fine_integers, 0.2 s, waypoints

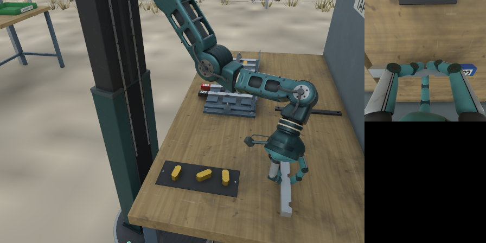R 542 -116 56, 6 2 -100, 25 97 3, 19, tips 0 -12 147, 11 6 148, -26 15 153. Base. Camera 615 -738 651, -44 70 -56, 86 51 -4
54215,-11615,5646,3826,30582,352,1915,0,-1178,14700,1072,619,14824,-2553,1474,15305,0,0,0

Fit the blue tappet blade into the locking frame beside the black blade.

54251,-11170,7436,3292,30648,369,465,0,-237,14144,-646,-418,13532,669,-396,13354,2,0,0
